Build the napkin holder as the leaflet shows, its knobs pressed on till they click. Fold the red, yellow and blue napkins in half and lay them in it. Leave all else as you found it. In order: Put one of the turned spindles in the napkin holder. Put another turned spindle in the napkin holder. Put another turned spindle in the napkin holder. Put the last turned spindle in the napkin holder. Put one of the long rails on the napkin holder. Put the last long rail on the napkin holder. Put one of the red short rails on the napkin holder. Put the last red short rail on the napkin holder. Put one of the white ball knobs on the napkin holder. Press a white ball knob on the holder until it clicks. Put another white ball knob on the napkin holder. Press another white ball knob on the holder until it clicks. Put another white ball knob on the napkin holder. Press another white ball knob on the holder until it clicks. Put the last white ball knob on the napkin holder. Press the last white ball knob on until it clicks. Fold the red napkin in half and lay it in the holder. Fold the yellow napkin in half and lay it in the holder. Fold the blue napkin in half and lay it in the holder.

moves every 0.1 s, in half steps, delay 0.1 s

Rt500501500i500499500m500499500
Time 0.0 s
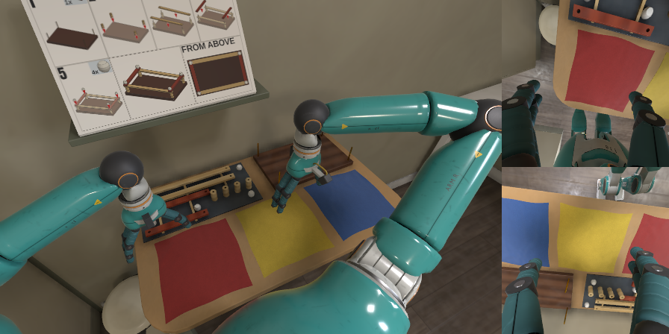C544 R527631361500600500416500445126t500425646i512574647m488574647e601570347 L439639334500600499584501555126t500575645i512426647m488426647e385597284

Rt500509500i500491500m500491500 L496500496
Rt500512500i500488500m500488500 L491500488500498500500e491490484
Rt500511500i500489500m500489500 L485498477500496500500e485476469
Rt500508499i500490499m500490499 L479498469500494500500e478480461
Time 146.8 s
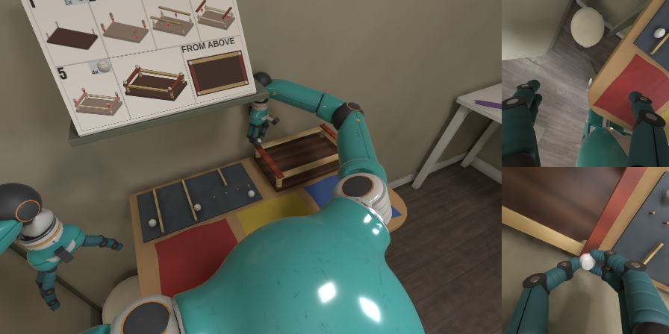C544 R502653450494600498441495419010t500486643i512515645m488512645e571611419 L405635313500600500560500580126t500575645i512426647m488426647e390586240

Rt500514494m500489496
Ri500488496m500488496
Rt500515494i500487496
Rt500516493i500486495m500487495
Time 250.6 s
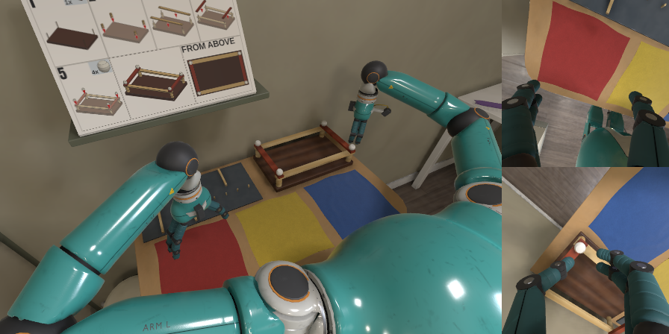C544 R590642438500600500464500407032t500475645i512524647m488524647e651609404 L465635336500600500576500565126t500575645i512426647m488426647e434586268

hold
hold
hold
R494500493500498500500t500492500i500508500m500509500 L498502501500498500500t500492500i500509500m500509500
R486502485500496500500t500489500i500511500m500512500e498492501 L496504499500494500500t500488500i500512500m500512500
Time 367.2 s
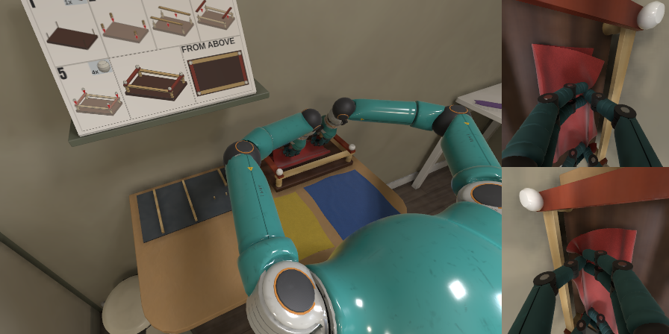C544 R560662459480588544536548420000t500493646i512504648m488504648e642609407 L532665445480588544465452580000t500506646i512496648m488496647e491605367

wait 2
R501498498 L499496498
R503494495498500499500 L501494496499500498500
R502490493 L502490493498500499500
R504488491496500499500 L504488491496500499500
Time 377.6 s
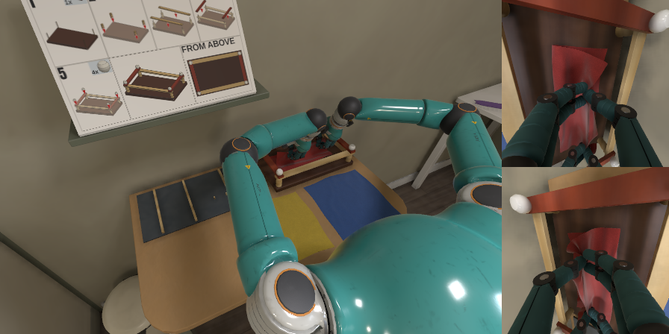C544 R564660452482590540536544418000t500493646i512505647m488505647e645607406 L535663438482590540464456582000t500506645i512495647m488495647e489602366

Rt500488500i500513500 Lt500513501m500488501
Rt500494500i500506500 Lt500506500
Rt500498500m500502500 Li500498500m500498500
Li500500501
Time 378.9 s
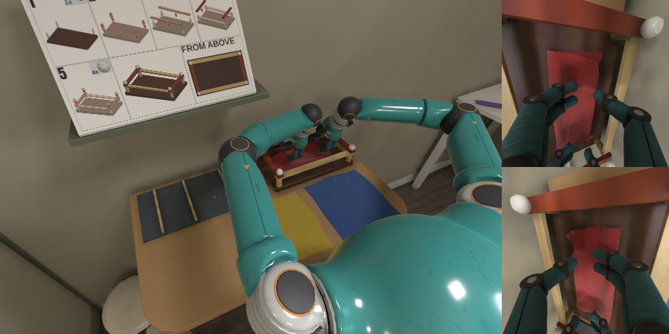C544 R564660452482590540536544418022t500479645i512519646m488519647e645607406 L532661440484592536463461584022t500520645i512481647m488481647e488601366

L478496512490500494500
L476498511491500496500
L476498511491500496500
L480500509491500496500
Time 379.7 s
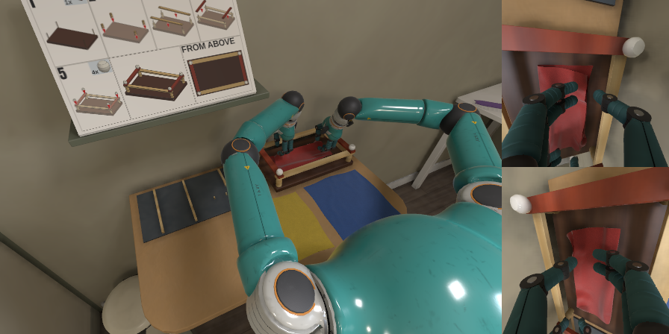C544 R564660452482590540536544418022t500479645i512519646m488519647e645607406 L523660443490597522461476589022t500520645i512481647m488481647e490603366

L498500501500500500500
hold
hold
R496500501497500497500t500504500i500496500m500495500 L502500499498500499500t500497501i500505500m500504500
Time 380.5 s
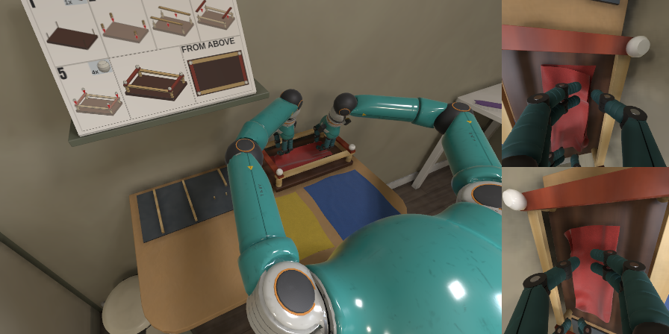C544 R562661452486594532538535414014t500484645i512515646m488514647e642607407 L524661443493598517460481590014t500517646i512486647m488485647e492603367

R482504503472500487500t500505500i500496500 L516510492486500493500t500498499i500502499m500501500
R482506503470500487500t500502499i500498499m500498499 L516512492486500493500t500495498i500505498m500504499
R482508503472500489500t500506498i500495498m500494498 L513516493486500493500t500498500i500501500m500502500
R486514504479500491500t500501499i500499499m500498499 L509520494489500497500t500495499i500504499m500504499
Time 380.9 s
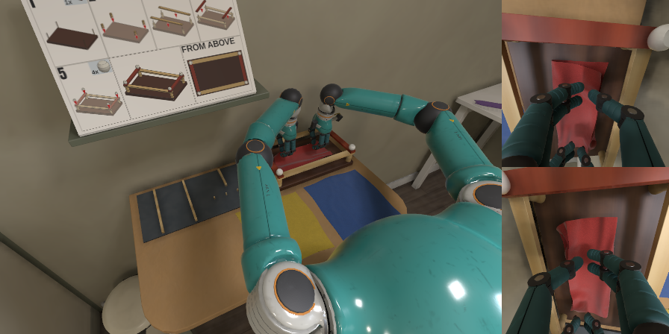C544 R558662452496600509541510409003t500489644i512510646m488509646e626608410 L528664440498600505459494591003t500511645i512491646m488490646e500606368

R490518503488500495500t500505498i500496499m500495498 L505522497493500498500t500492497i500506498m500506498
R495518503493500496500t500508497i500494498m500494498 L503522497495500497500t500500501i500499500m500500501
R497520503495500495500t500509496i500493497m500493497 L502518499m500499501
R496516501495500497500t500507497 L502514499498500499500t500504502m500497501
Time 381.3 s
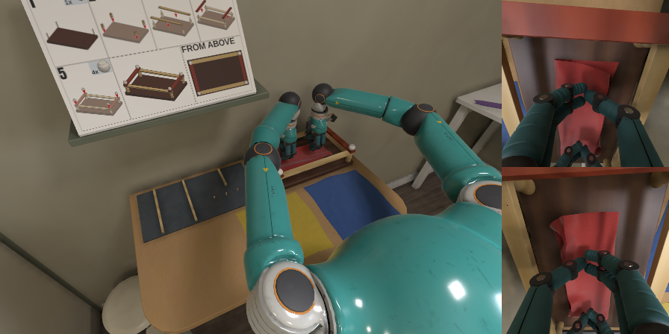C544 R556666453500600501541501409000t500495642i512505644m488504644e619610411 L529668440500600501459499591000t500508645i512493646m488492646e503609369

R498512501t500494503i500505502m500505502 L500512500i500498501
R501510502i500505503 L500510500t500501500
R500510500m500505502 L500508500
R500510500 L500508500
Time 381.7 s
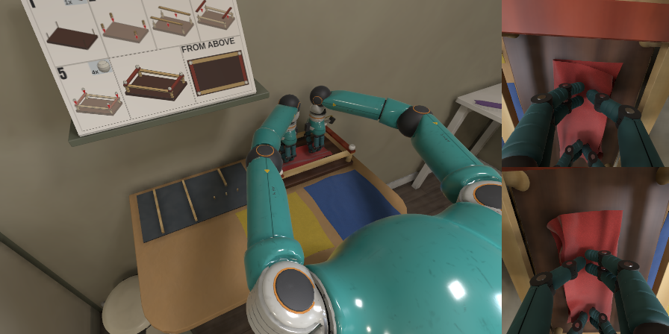C544 R556668453500600500541500409001t500490645i512509646m488508646e618611411 L529670440500600500459500591003t500510645i512490647m488490646e504610369

R500508500 L500508500
R500508500 L500508500
R500508500 L500508500
hold
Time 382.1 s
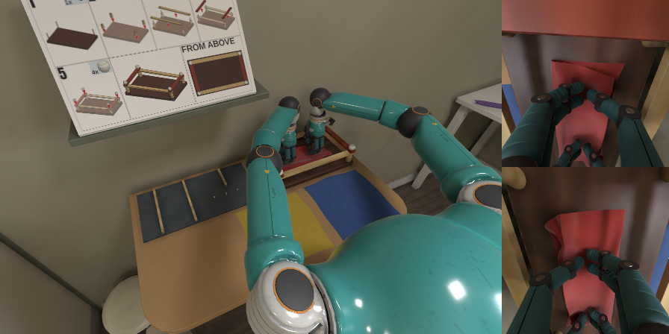C544 R556670453500600500541500409002t500490645i512509647m488509646e618612411 L529672440500600500459500591003t500510645i512490647m488490646e504611369

hold
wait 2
R501502498 L501502498
R501502496m500501501 L503502495
R502502491i500501500 L504502491
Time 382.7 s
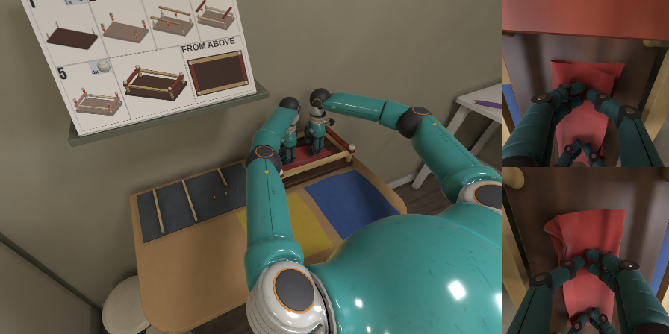C544 R556670452500600500541500409002t500490645i512509647m488509646e619612411 L529672439500600500459500591003t500510645i512491647m488490646e504611369

R505502488t500499501 L503502489
R507502488m500502501 L505502488
R507502488 L507502488
R505502488 L505502488
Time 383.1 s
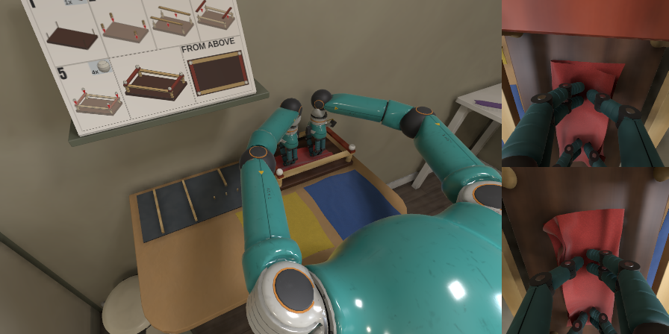C544 R557670450500600501541500409003t500489646i512510647m488509647e622611411 L531672437500600501459499591003t500510645i512491647m488490646e499610368

R505504488 L505502488
R505504488m500502500 L505502488
R507502488 L505502488
R506504490t500501500 L504502491
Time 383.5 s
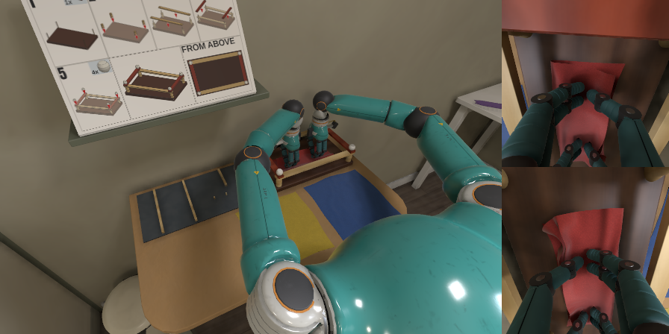C544 R558670447500600501541501409004t500489646i512510647m488509647e623611411 L531672434500600501459499591003t500511645i512491647m488490646e497610368

R502504493m500501500 L502502493
Rm500499500
R502502499
L500502500
hold
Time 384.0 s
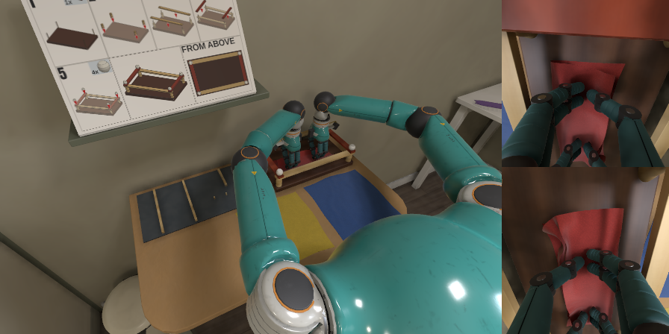C544 R559670446500600500541500409003t500490646i512510647m488509647e625611411 L532672433500600501459499591003t500510645i512491647m488490646e495610368

hold
R501494502t500495500i500503500m500504500 L500494500t500506500i500495500m500496500
R499486502t500485499i500512500m500513500 L499484502t500516500i500487500m500487500
R495476505t500478499i500520500m500520500 L496474507t500523500i500480500m500480500
R493472506t500483500i500517500 L494472508t500516500
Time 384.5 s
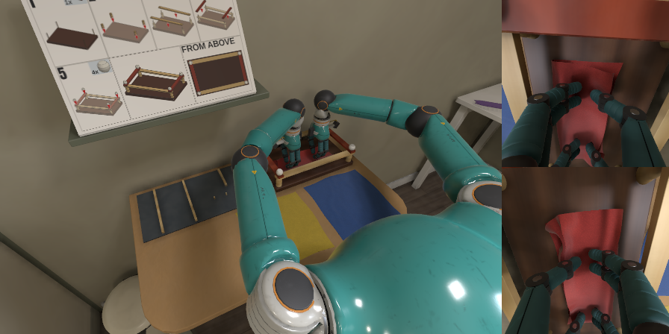C544 R559668447500600500541500409017t500482645i512516647m488516647e625611411 L532670434500600500459500591019t500520646i512484647m488484646e495609368

R492472508t500491500m500511500 L494474508t500508500
R490476511 L492476510t500501500
R490484515 L491484515
R490494515 L492496517
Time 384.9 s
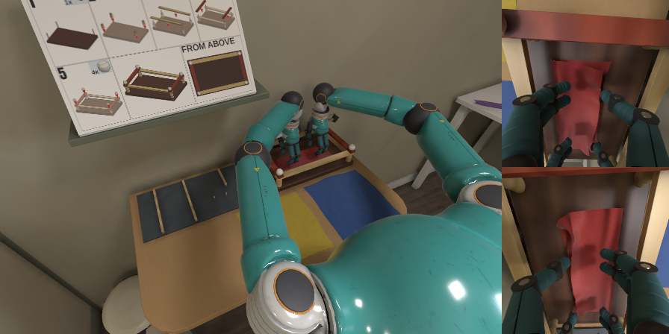C544 R557663449500600500541500409043t500469645i512530647m488530647e622608411 L530664436500600500459500591044t500532646i512470647m488470646e497607368

R493506512 L495508514
R496514507 L496514507
R499518504 L499520502
R498520501 L498522501
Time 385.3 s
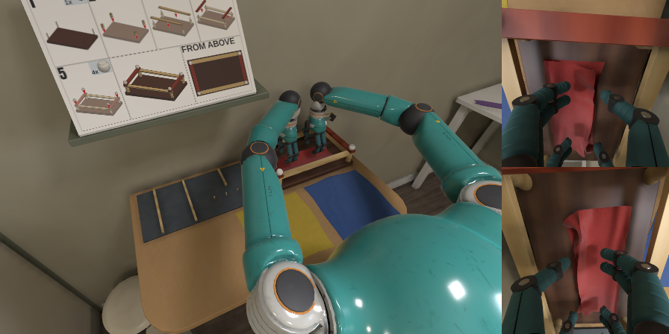C544 R556665451500600500541500409044t500469645i512530647m488530647e619609411 L529666438500600500459500591044t500531646i512470647m488470646e501608368

R500522500 L500522500
R500518500 L500518500
R500510500 L500510500
hold
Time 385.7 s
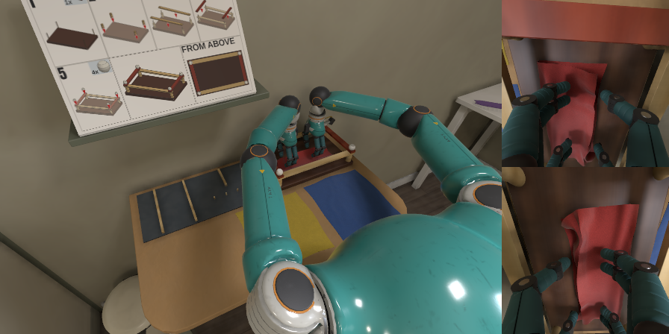C544 R556668451500600500541500409044t500469645i512530647m488530647e619611411 L529670438500600500459500591044t500531646i512470647m488470646e501610368

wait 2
R496496499t500508500i500492500m500492500 L494496500t500491500i500508500m500508500
R490492501t500512500i500488500m500488500 L487492499t500488500i500512500m500512500
R485490500t500503500i500499500m500499500 L485490500t500497500i500501500m500501500
R487490497t500504499i500496499m500496499 L487490497t500495498i500504499m500504499
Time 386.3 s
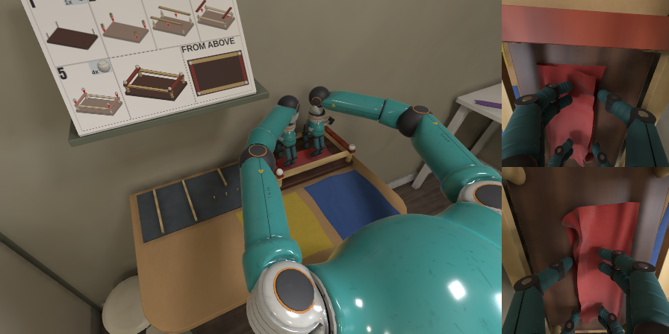C544 R555667451500600500541500409033t500475645i512524647m488525647e618610411 L528669438500600500459500591032t500525646i512476647m488475647e499609368

R493490496t500503500i500496500m500496500 L490492494t500497500i500504500m500503500
R496494493t500504499i500496499m500496499 L494494493t500495499i500504499m500504499
R500496492t500508498i500494499m500494499 L498496492t500492498i500506499m500506499
R502496491t500502500i500498500m500498500 L502496491t500499500i500502500m500502500
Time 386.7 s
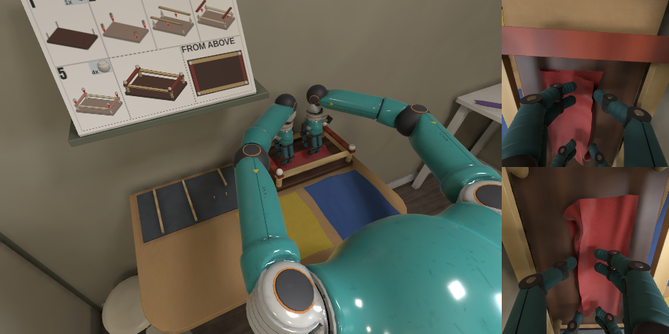C544 R553666450500600500541500409023t500480645i512520646m488520646e617610411 L526667437500600500459500591022t500520645i512480646m488480646e495608368

R504496491t500502500i500498500m500498500 L503496489t500499500i500502500m500501500
R504496491t500498502i500500501m500500501 L503496489t500495499i500505499m500504499
R504498491t500502500i500498500m500498500 L504498491t500500501i500501500m500500501
R504498491t500499501i500500501m500500501 L504498491t500496499i500503499m500503499
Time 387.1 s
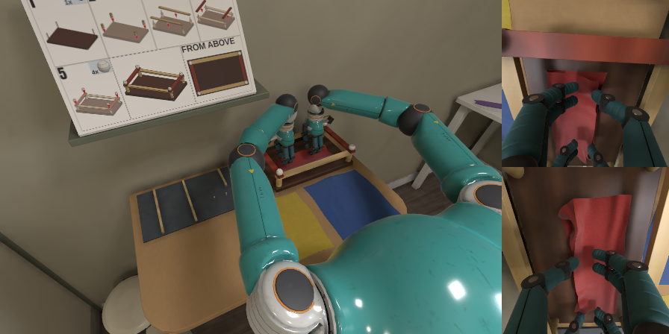C544 R553665448500600500541500409019t500482645i512518646m488518646e619609411 L526666435500600501459500591015t500515644i512484646m488483645e492607367

R504498491 L506498490t500505501i500497501m500499501
R504500491i500501500m500501500 L506500490t500504501
R506502490 L504502491
R506502490 L504502491
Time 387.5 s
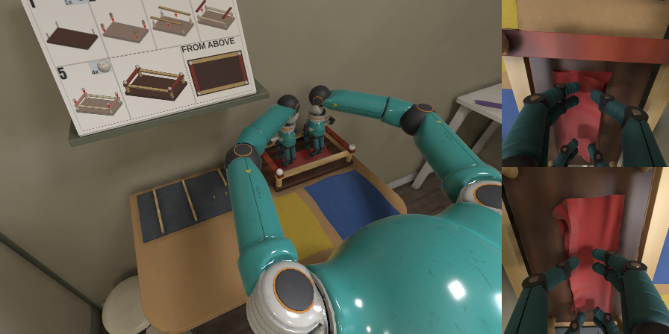C544 R554664446500600500541500409019t500482645i512518647m488518647e620609411 L527666433500600500459500591017t500517645i512483646m488483646e491607367

R504502491 L506502490
R504502491 L504504491
L502502493
hold
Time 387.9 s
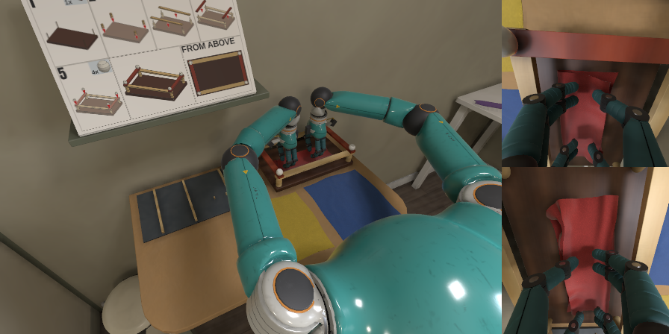C544 R555665444500600500541500409019t500481646i512518646m488518646e622609411 L528667431500600500459500591020t500519645i512482646m488482646e489607366

hold
hold
R497496505t500491500i500508500m500508500 L498496507t500509500i500491500m500491500
R493494512t500489500i500511500m500511500 L495494512t500511500i500489500m500489500
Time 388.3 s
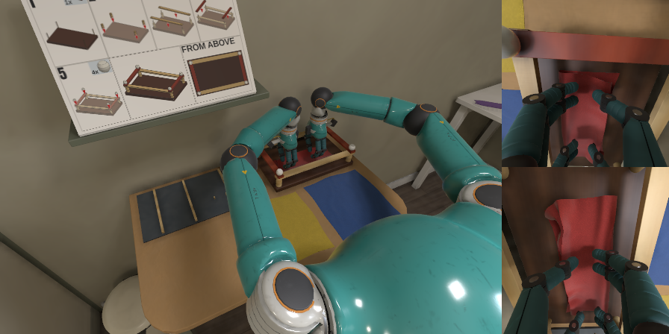C544 R555665444500600500541500409022t500480646i512519646m488519646e622609411 L528667431500600500459500591022t500520645i512481646m488481646e489607366

R492494517t500490500 L494494516
R494496516 L492498517
R494498516 L492498517
R494502516 L493500514
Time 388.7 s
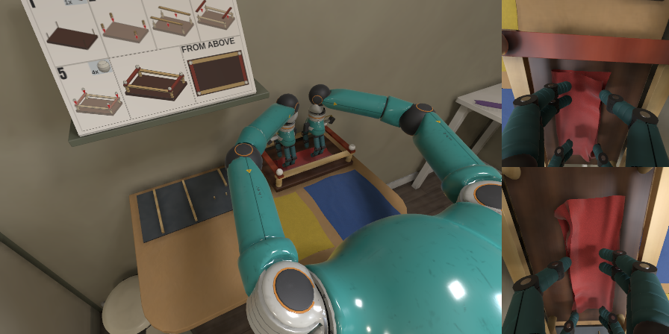C544 R554664448500600500541500409041t500470646i512528646m488529646e618609411 L526666434500600500459500591041t500530645i512471646m488472646e492607367

R493504514 L495502514
R494506510 L495506512
R497510505 L498510507
R501514502 L499512502
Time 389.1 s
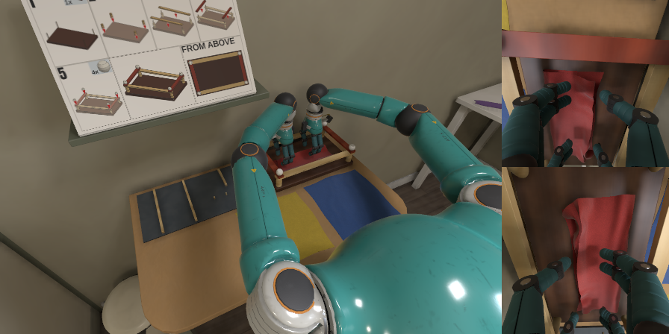C544 R552665450500600500541500409042t500470646i512529646m488529646e616610411 L525667437500600500459500591041t500530645i512471646m488471646e495608368

R500516500 L500514500
R500516500 L500514500
R501512498 L499512498
R501508496 L501508496
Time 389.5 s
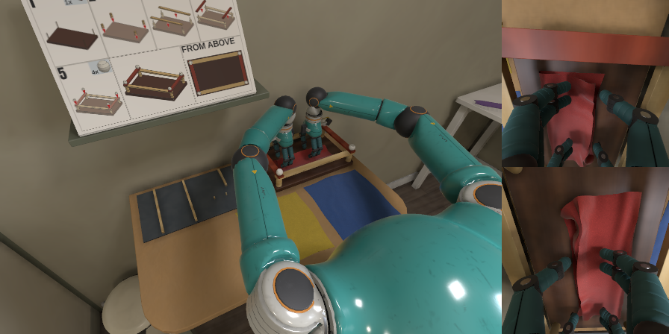C544 R552668450500600500541500409042t500470646i512529646m488529646e616611411 L525669437500600500459500591041t500530645i512471646m488471646e495609368

R503506495 L503504495
R503504495 L502500493
R504500493 L504498493
R504498493 L504498493
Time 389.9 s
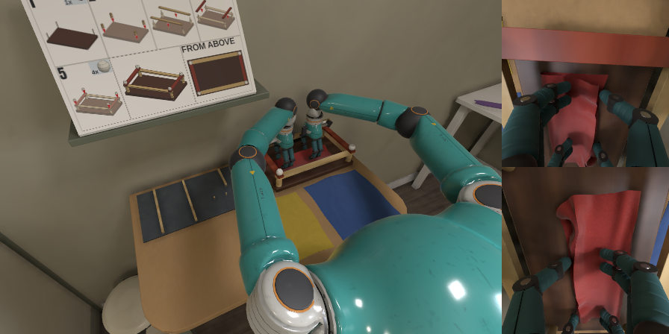C544 R553669448500600500541500409042t500470646i512529646m488529646e618611411 L526670435500600500459500591041t500530645i512471646m488471646e493609367

R504498493 L502498493
R502498491 L502498493
R502496491 L502496493
R502496493e508490498 L504496493
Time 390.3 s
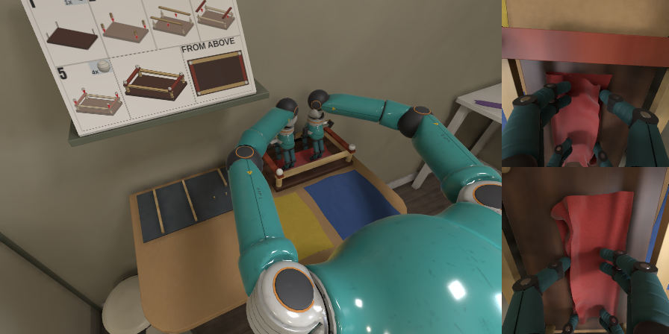C544 R554668447500600500541500409042t500470646i512529646m488529646e619611411 L527670434500600500459500591041t500530645i512471646m488471646e491609367

hold
hold
L500502500498500501500
L500500500
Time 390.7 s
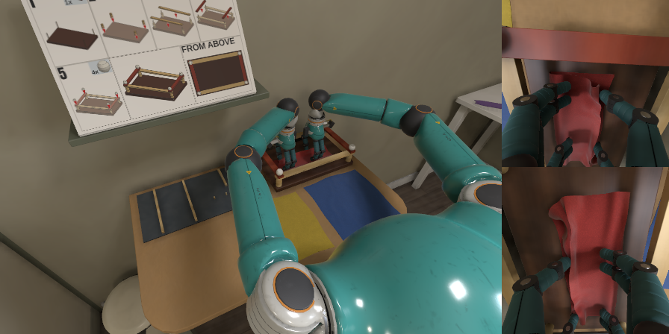C544 R554668446500600500541500409042t500470646i512529646m488529646e620610411 L527669433500600500459500591041t500530645i512471646m488471646e492609367

hold
Rt500505500i500496500m500496500 Lt500496500i500504500m500504500
R501498498t500512500i500488500m500488500 L499498498t500488500i500512500m500512500
R501496498t500504499i500498500m500498500 L501496498t500494500i500505500m500505500
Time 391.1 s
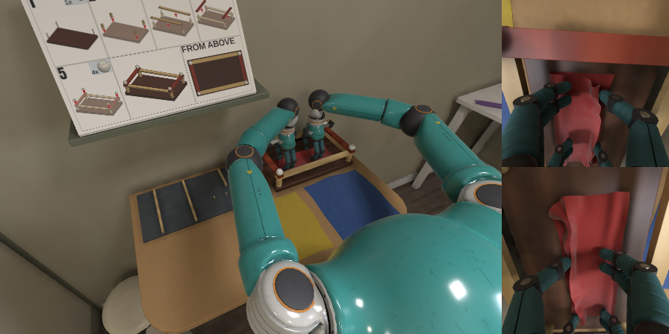C544 R554668446500600500541500409034t500474646i512525647m488525647e620610411 L527669433500600500459500591034t500526645i512475647m488475646e492609367

R501494498t500503500i500498500m500498500 L503496497t500496499i500503499m500503499
R501496496t500502500i500498500m500498500 L503496495t500497500i500503500m500503500
R501498496t500507499i500494499m500494499 L501496496t500497500i500502500m500502500
R501498496t500503500i500497500m500497500 L501498496t500493498i500506499m500506499
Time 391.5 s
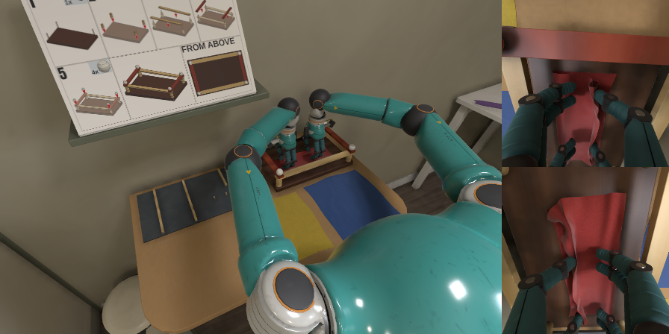C544 R554667445500600500541500409025t500479645i512521646m488521646e621609411 L527668432500600500459500591023t500520645i512480646m488480646e491608367

R503498495 L501498496t500498500i500502500m500502500
R503500495t500505498i500496499m500496499 L501500496t500498500
R503500495t500501500i500497500m500497500 L503500495t500495499i500504499m500504499
R503500495t500503499i500497499m500497499 L503500495t500500501i500501500m500501500
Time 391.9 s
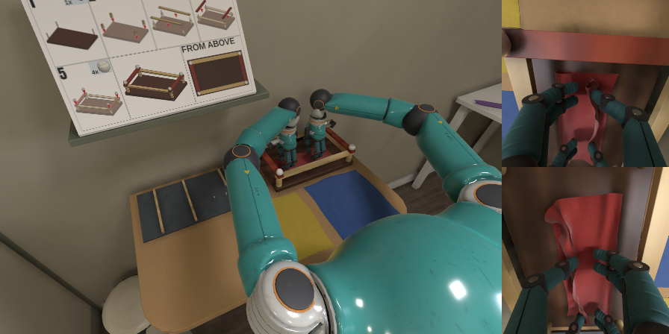C544 R555667444500600500541500409018t500483644i512518646m488518646e621609411 L528668431500600500459500591018t500517645i512482646m488482646e490608367

R503500495t500498502i500499501m500499501 L503500495t500495499i500504499m500504499
R501500496t500503500i500498500m500498500 L503500495t500503501i500499501m500499501
R501500496t500499501i500501501m500501501 L501500496
Rt500499500i500501500m500501500
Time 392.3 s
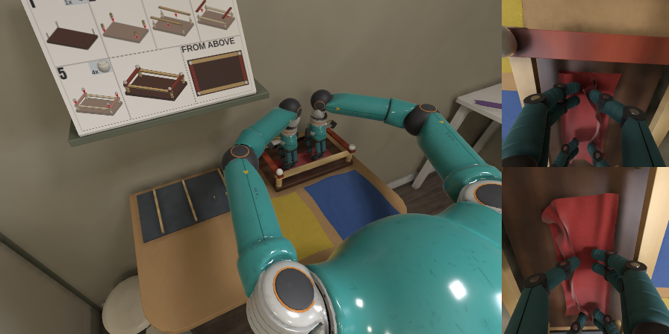C544 R555667443500600500541500409015t500484645i512516646m488516646e623609411 L528668430500600500459500591015t500516645i512484646m488484646e489608366

Ri500501500m500501500
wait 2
L499500502t500497500i500504500m500504500
L499500504t500496500i500505500
L499500504t500496500m500505500
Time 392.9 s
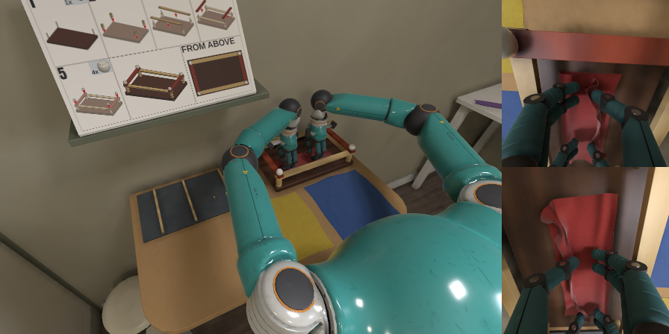C544 R555667443500600500541500409018t500482645i512517646m488517646e623609411 L528668430500600500459500591015t500516645i512484647m488485647e489608366

L499500504t500496500i500505500m500505500
L497500505t500496500i500505500m500505500
L497500505t500496500i500505500m500505500
L497500505t500496500i500505500m500505500
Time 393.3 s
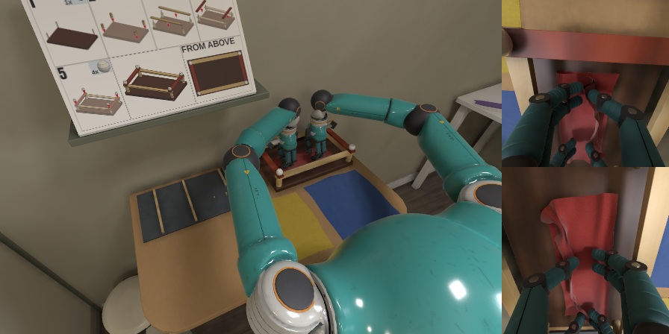C544 R555667443500600500541500409018t500482645i512517646m488517646e623609411 L528668431500600500459500591004t500511645i512490647m488490647e490608367

L497500505t500496500i500505500m500505500
Lt500496500i500505500m500505500
Lt500496500i500505500m500505500
Lt500495500i500505500m500505500
